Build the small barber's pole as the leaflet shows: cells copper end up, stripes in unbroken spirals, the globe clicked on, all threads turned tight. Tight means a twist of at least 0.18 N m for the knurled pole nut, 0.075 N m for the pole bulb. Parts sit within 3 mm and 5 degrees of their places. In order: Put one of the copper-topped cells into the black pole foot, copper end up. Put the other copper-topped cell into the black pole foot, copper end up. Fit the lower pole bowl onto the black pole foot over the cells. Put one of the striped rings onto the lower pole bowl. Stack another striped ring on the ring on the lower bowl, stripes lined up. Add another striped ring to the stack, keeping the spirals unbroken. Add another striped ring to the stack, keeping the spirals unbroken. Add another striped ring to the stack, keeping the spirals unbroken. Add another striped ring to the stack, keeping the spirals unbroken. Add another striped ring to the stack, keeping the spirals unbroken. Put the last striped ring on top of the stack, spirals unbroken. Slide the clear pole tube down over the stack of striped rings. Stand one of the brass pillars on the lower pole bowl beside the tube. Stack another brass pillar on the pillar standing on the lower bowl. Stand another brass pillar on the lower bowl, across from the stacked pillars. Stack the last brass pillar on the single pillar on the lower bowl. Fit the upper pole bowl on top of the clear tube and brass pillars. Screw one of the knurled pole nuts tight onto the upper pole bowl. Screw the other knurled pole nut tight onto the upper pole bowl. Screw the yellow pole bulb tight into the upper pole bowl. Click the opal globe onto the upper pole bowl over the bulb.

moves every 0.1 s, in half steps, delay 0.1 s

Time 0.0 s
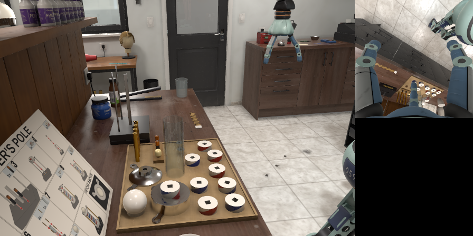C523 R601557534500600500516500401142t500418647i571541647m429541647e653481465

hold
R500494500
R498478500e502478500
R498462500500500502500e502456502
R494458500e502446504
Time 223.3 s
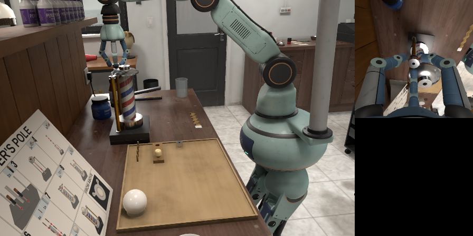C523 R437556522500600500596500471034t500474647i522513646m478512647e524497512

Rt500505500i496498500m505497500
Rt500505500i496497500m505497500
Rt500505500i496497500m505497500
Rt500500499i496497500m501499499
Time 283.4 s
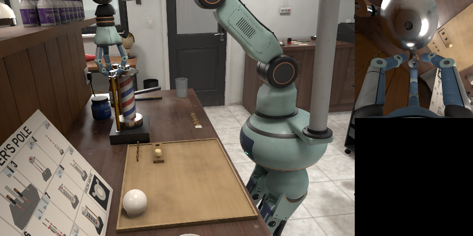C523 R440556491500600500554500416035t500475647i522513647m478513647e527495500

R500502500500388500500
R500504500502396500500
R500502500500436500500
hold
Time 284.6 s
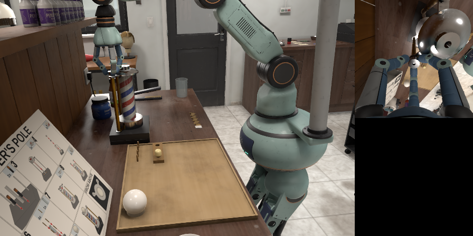C523 R440556491500600500600500492023t500481647i517510647m483510647e527494500

Rt500504498i494496497m506497497
Rt500508496i488493494m511493494
R500502500500508500500t500511494i484491491m515491491
R500500500500546500500i485491492
R500500500500588500500m513492493
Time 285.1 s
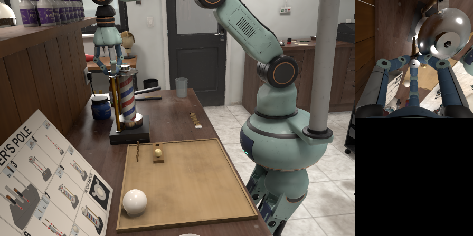C523 R440556491500600500599500489020t500483647i516509647m485509646e527494500

R500500500498608500500t500509496i487493493m511492494
R500500500498610500500t500510495i486492492m512491493
R500500500500610500500
R500500500500610500500
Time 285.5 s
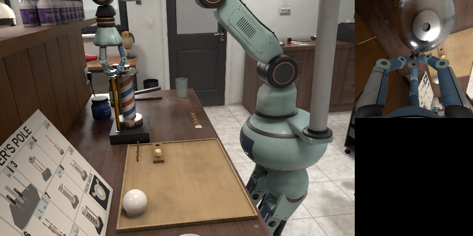C523 R440557491500600500566500425019t500482646i516509647m485509646e527494500

R500500500498612500500
R500498500498612500500
R500498500498612500500
R500500500498610500500
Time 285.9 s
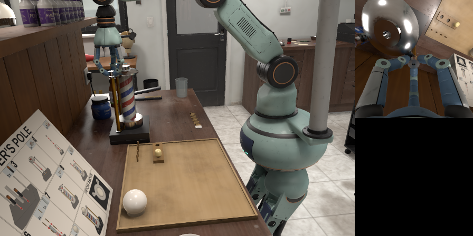C523 R440557490499600500487500401019t500482646i515509646m485509646e527494500

R500500500498610500500
R500498500500610500500
R500498500500612500500
R500500500498610500500
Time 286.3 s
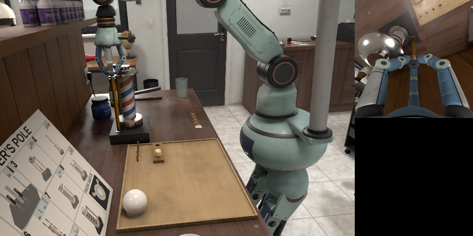C523 R440557491499600501417500444019t500482646i515509646m485509646e527494499

R500500500498610500500
R500498500498612500500
R500498500498612500500
R500500500498610500500
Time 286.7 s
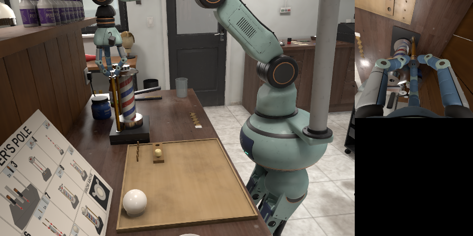C523 R440557491499600501403499525019t500482646i515509646m485509646e527494499

R500500500500610500500
R500500498500610500500
R500500498498612500500
R500498500498612500500
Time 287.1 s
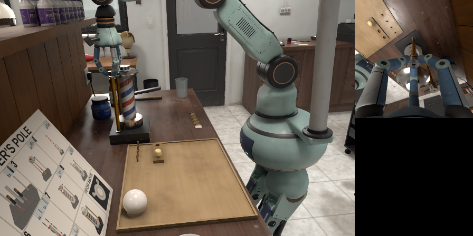C523 R440557491500600501454499589019t500482646i515509646m484509646e527494499

R500498500500610500500
R500500500500610500500
R500500500500612502500
R500498500500610500500
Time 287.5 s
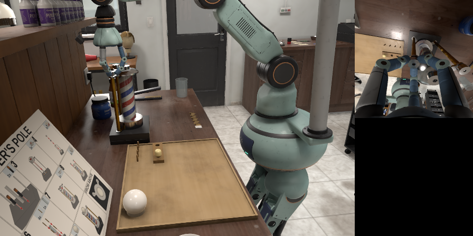C523 R440557491500600501536499593019t500482646i515509646m485509646e527495499

R500498500498612500500
R500500500498604500500
R500498500500564500500
hold
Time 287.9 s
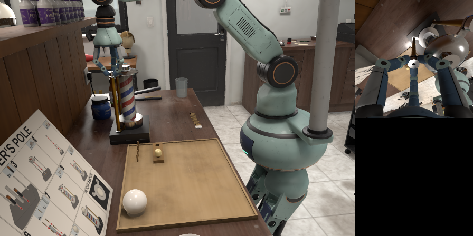C523 R440557491500600500593500538019t500482646i515509646m485509646e527494500

R500500500500504500500t500509496i489493494m510492494
Rt500507497i491494495m508493496
hold
Rt500506498i493496497m506495497
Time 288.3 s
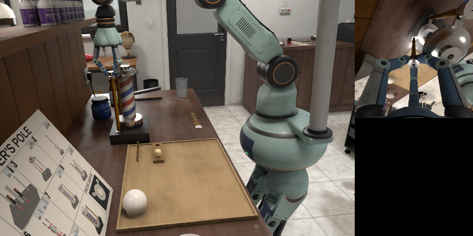C523 R440557491500600500596500528020t500482646i516509647m484509646e527494500

Rt500502499i497499499m502498499
Rt500499500i501500500m499501500
Rt500497500i503501500m497502500
Rt500495500i504502500m496502500
Rt500494500i506504500m495503500
Rt500496500i504503500
hold
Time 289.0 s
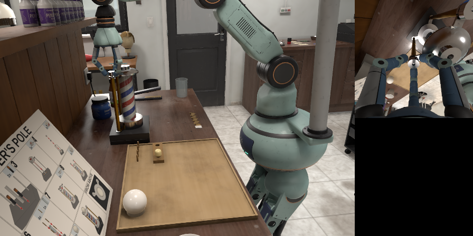C523 R440557491500600500596500528030t500476647i520511647m480511647e527494500

R500498500500492500500
R500498500500452500500
R500496500500412502500
R500498500500392502500
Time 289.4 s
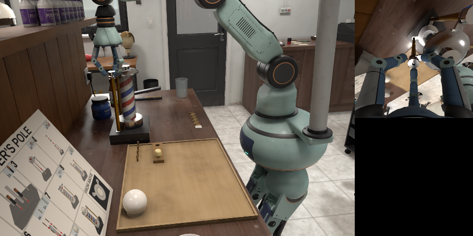C523 R440556491500600500591500542035t500475647i522513647m478513647e527494500

R500500500502390500500
R500500500502390500500
R500500498500388500500
R500500500500390500500
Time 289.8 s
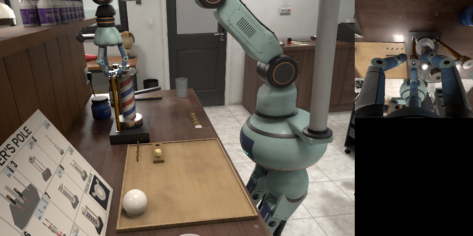C523 R440556491500600500529500596035t500475647i522513647m478513647e527494500

R500500500502390500500
R500500500502390500500
R500500500500390500500
R500500500500390500500
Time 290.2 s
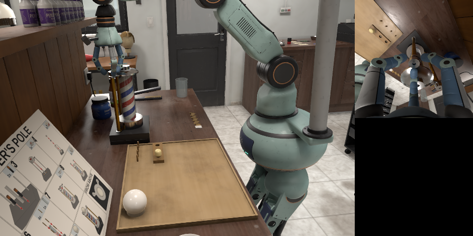C523 R440556490500600501448499585035t500475647i522513647m478513647e527494499

R500500500500390500500
R500500500502390500500
R500500500502390500500
R500500500502390500500
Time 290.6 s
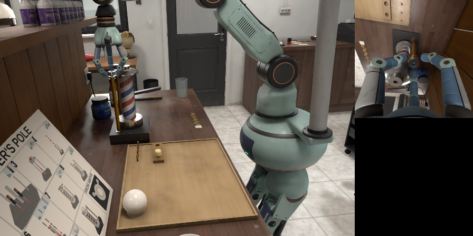C523 R440556491499600500402499518035t500475647i522513647m478513647e527494500

R500500500500388500500
R500500500500388500500
R500500500502390500500
R500500500502388500500
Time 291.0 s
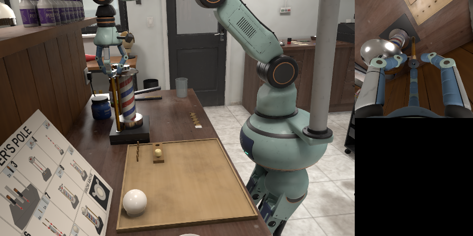C523 R440556490499600500421499439035t500475647i522513647m478513647e527494500

R500500500502388500500
R500500500502388500500
R500500500502390500500
R500500500502390500500
